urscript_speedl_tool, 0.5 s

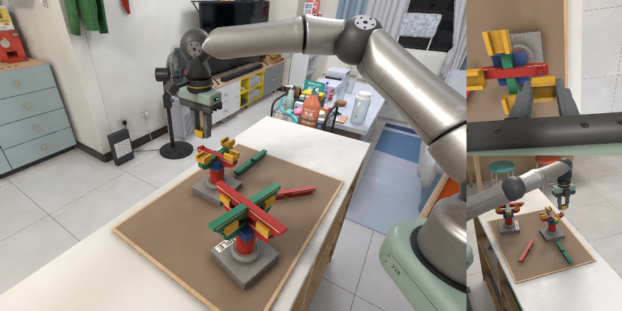R -83 328 656, 1 100 1, -81 0 59, 29. Camera 1283, 1 53 85, 100 -1 0

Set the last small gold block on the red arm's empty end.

speedl(in_tool([0.016, -0.009, 0.033, 0.00, 0.00, 0.00]), a=5)
rq_move(255)
